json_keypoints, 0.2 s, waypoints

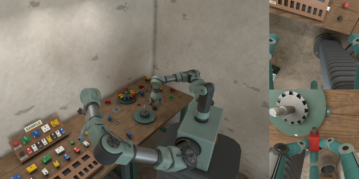R 431 -399 120, 0 0 -100, -65 -76 0, 18, tips 0 -18 147, 16 9 147, -12 7 146. L 490 261 381, 0 0 -100, 50 -86 0, 142, tips 0 82 147, 71 -41 147, -71 -41 147. Base. Camera -61 844 1159, 40 -73 -55, -88 -47 -2
{"right": {"points": [430.9, -398.5, 239.6, 443.3, -384.3, 119.6, 418.8, -413.2, 119.6], "thumb": [0.0, -18.1, 146.9], "index": [15.8, 9.5, 146.7], "middle": [-12.4, 7.1, 145.6]}, "left": {"points": [490.2, 261.5, 500.5, 530.8, 191.0, 380.7, 449.3, 331.1, 380.3], "thumb": [0.0, 82.0, 146.6], "index": [71.1, -41.0, 146.5], "middle": [-71.1, -41.0, 146.5]}, "base": [0.0, 0.0, 0.000]}

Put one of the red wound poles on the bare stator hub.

{"right": {"points": [442.9, -376.3, 240.8, 446.7, -365.6, 120.8, 439.1, -387.4, 120.9], "thumb": [0.0, -6.3, 141.7], "index": [3.1, -1.2, 138.9], "middle": [-2.6, 1.2, 139.9]}, "left": {"points": [490.1, 261.4, 500.5, 530.7, 190.9, 380.7, 449.1, 331.0, 380.3]}}
